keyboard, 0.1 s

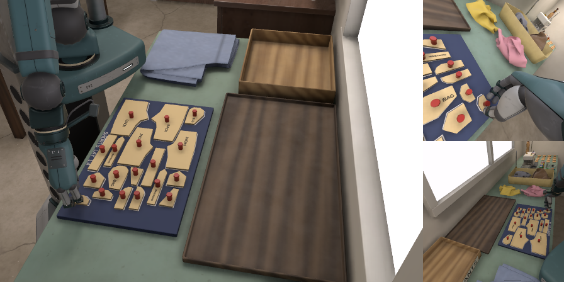R -298 691 595, -4 97 24, 16 24 -96, 16, tips 15 31 125, 24 63 125, 6 63 125. Base. Camera 738, 0 67 74, 100 0 0

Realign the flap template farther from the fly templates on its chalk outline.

> f4 x1
